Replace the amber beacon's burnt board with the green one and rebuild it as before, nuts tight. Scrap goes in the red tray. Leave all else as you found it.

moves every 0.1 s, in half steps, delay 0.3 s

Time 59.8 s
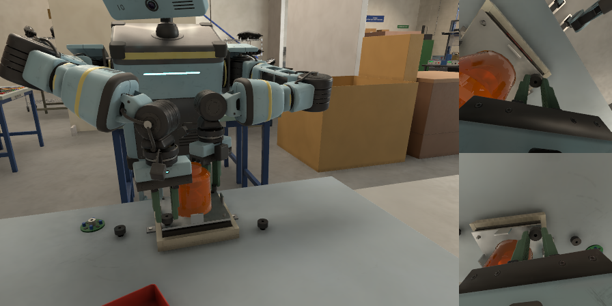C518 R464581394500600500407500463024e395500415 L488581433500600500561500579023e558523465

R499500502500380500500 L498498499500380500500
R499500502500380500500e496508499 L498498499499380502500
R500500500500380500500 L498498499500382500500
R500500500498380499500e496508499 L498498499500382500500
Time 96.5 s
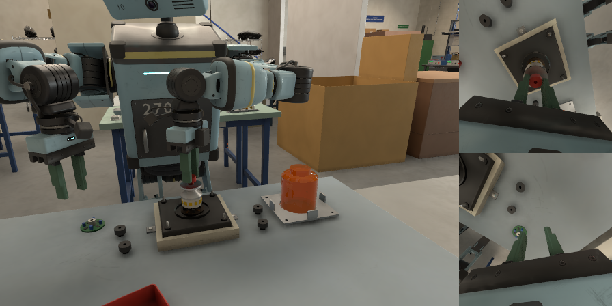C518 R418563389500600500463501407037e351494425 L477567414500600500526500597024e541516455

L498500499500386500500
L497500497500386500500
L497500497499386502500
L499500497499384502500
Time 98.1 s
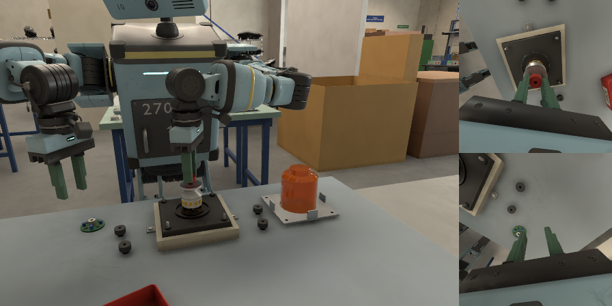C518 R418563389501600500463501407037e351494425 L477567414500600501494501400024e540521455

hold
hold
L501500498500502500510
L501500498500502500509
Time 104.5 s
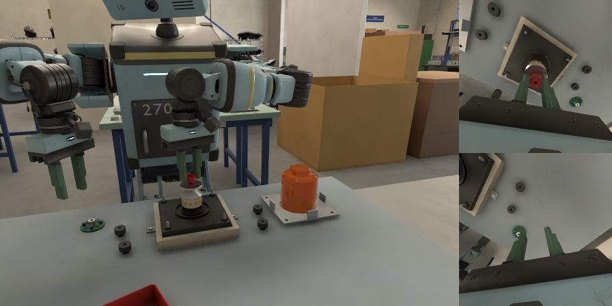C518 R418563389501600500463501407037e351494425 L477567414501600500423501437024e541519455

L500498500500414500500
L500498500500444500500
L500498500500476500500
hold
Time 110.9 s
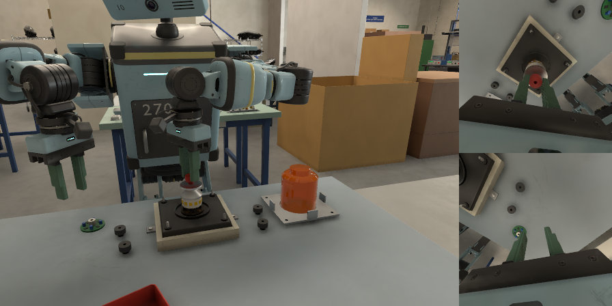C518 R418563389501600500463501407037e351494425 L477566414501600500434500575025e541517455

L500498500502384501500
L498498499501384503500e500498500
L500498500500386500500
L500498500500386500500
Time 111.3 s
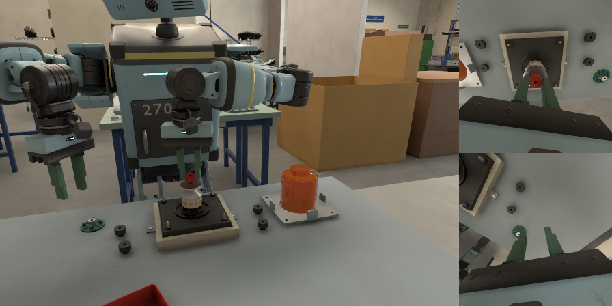C518 R418563389501600500463501407037e351494425 L477566414501600500401501489025e541518455

L500498500500384500500
L500498500500388500500
L500498500500402500500
L500498500500420500500
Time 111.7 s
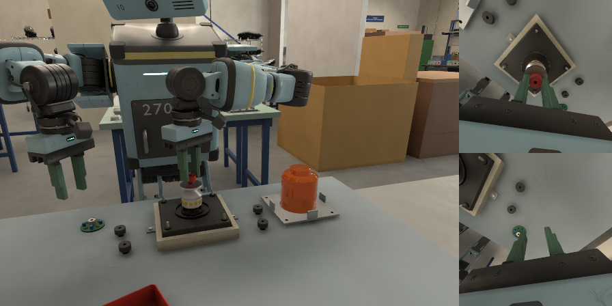C518 R418563389501600500463501407037e351494425 L477566414500600500443501418025e541519455

L500498500500454500500
L500498500500484500500
hold
hold
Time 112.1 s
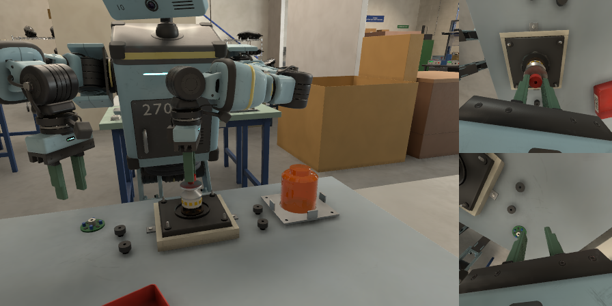C518 R418563389501600500463501407037e351494425 L477566414500600500506500400025e541520455

L500498500500500500510
L500498500500500500508
hold
hold
L500502500500516500500
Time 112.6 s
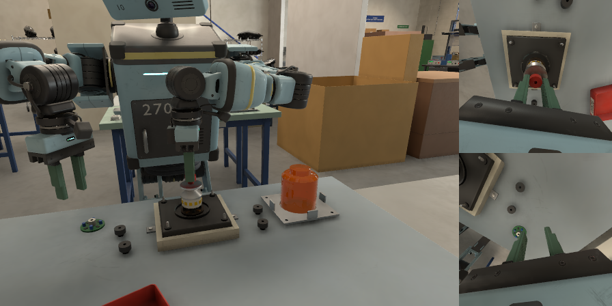C518 R418563389501600500463501407037e351494425 L477566414500600500509500400029e541520455

L500502500500546500500
L500500500500578500500
L500500500500600500500
L500500500500610500500
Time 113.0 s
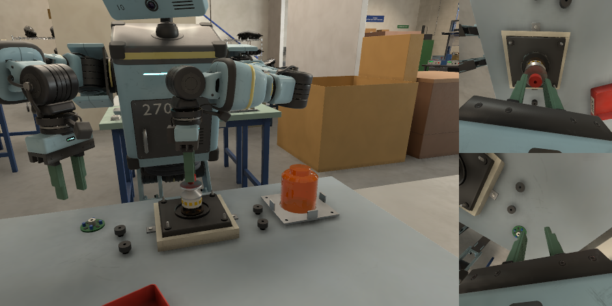C518 R418563389501600500463501407037e351494425 L477566414500600500504500400033e541520455

L500500500500614500500
L500500500498614499500
L500500500497614501500
L500500500500614500500
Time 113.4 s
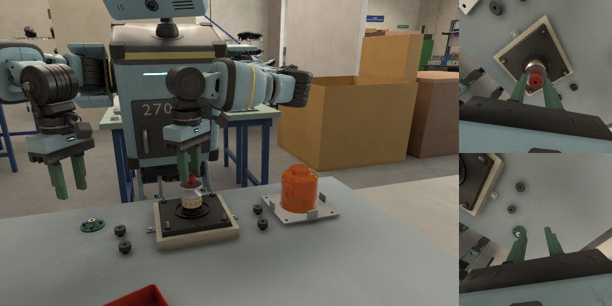C518 R418563389501600500463501407037e351494425 L477566414500600501440501420033e541519455

L500500500500614500500
L500500500500616500500
L500500500500616500500
L500500500500614500500
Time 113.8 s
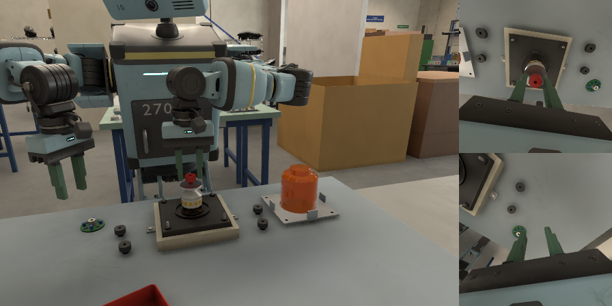C518 R418563389501600500463501407037e351494425 L477566414500600500400500492033e541518455

L500500500500614500500
L500500500500614500500
L500500500500614500500
L500500500500614500500
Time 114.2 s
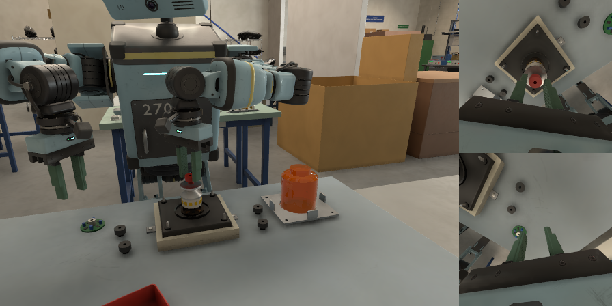C518 R418563389501600500463501407037e351494425 L477566414500600500429500571033e541517455

L500500500500614500500
L500500500500614500500
L500500500500614500500
L500500500500614500500
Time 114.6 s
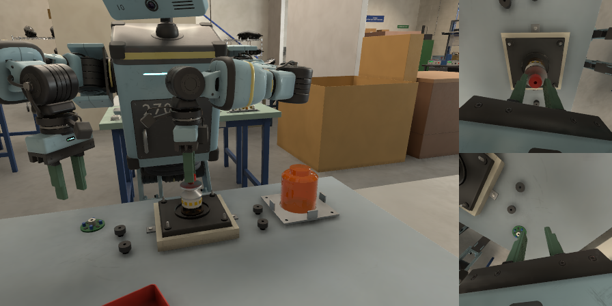C518 R418563389501600500463501407037e351494425 L477566414500600500506500600033e541517455

L500500500500614500500
L500498500500614500500
L500498500500616500500
L500500500500616500500
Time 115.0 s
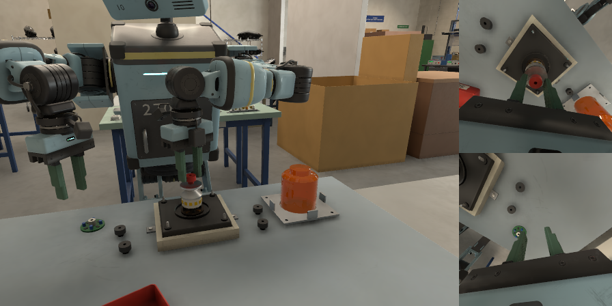C518 R418563389501600500463501407037e351494425 L477566414500600500579500561033e541516455

L500500500500608500500
L503500499500592500500
L502500501500566500467
L500500500500530500500
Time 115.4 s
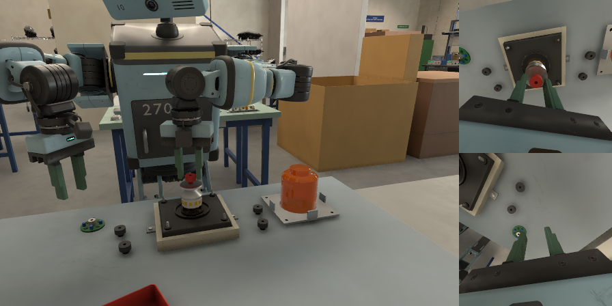C518 R418563389501600500463501407037e351494425 L477566414500600500598500480033e541516455

L500500500500508500500
hold
L498500499500486500500
L498500499500456500500
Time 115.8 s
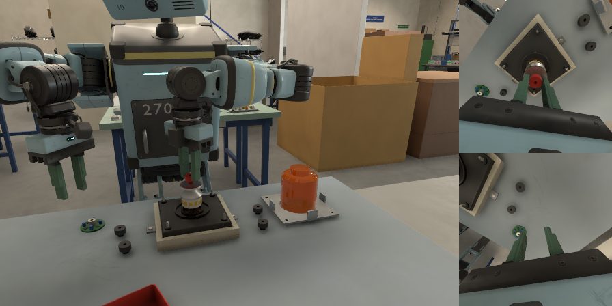C518 R418563389501600500463501407037e351494425 L477566414500600500577500436025e541516455

L498500499500426500500
L500500500500402500500
L500500500500390500500e500496500
L500500500500388500500
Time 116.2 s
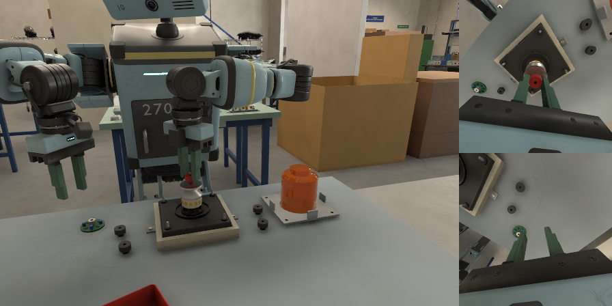C518 R418563389501600500463501407037e351494425 L477566414500600500582500442025e541516455

L500500500500386500500
L500500500500384500500
L500500500500384500500
L500500500500384500500
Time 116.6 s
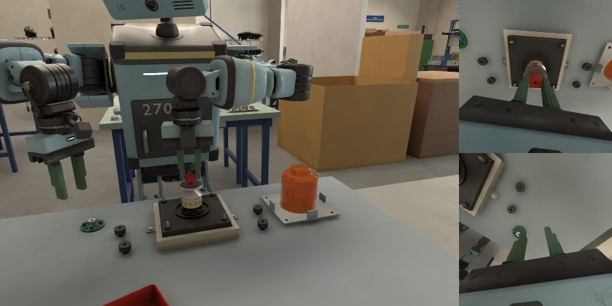C518 R418563389501600500463501407037e351494425 L477566414500600500598500522025e541515455

L500500500500386500500
L500500500500386500500
L500500500500384500500
L500500500500386500500
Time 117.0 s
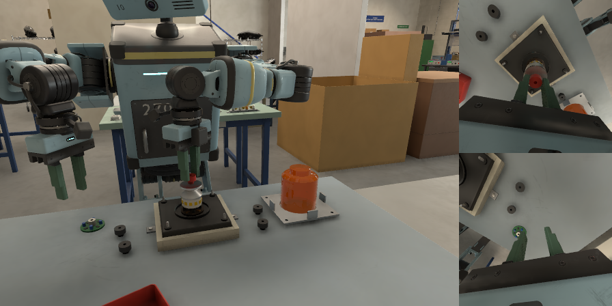C518 R418563389501600500463501407037e351494425 L477566414500600500547500588025e541516455

L500500500500386500500
L500500500499384502500
L500500500499384502500e502498501
L500500500500384500500
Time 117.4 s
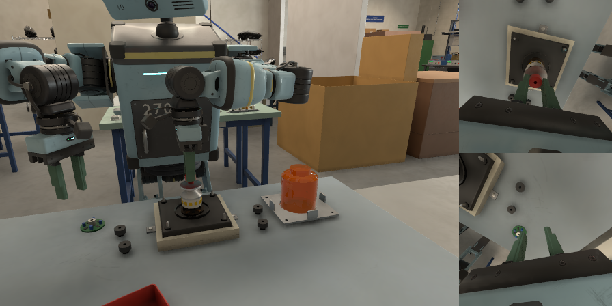C518 R418563389501600500463501407037e351494425 L477566414501600500475500597025e541517455

L500500500502386501500
L500500500502386501500
L499500502500384500500
L499500502499386502500
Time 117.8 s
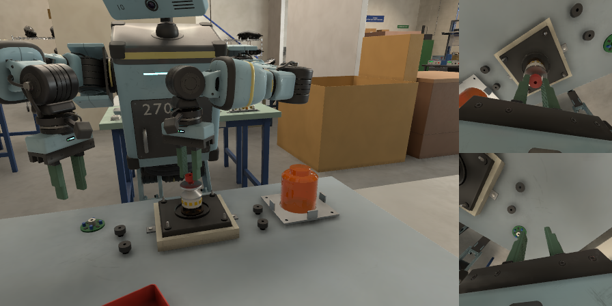C518 R418563389501600500463501407037e351494425 L477566414501600500406501535025e541517455

L499500502499386502500
L500500500500386500500
L498500499499386502500
L498500499499392502500
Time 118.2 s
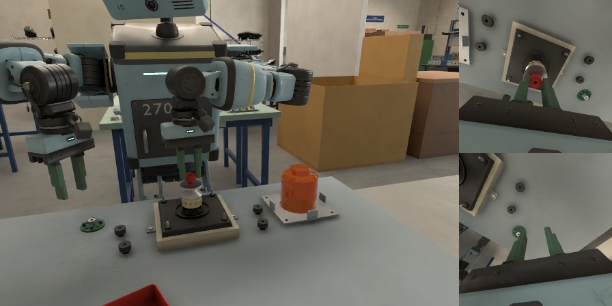C518 R418563389501600500463501407037e351494425 L477566414500600500412500452025e541518455

L498500499500404500500
L498500499500430500500
L498500499499464502500
hold
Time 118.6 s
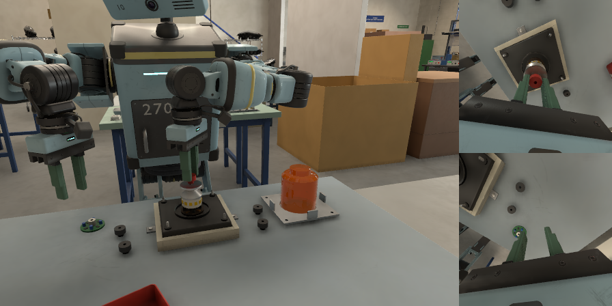C518 R418563389501600500463501407037e351494425 L477566414500600500477500403025e541519455

hold
L498500499500500500510
L498500499500500500508
hold
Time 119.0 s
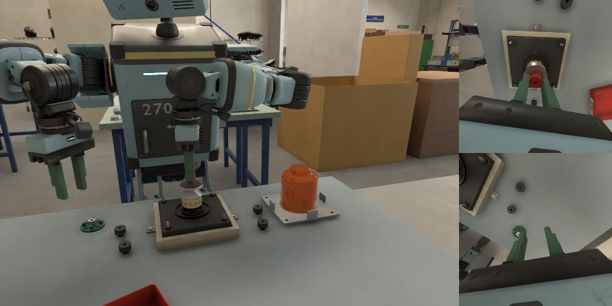C518 R418563389501600500463501407037e351494425 L477566414500600500509500400025e541520455

hold
L502500501499502502500
L500500500500526500500
L500500500500558500500
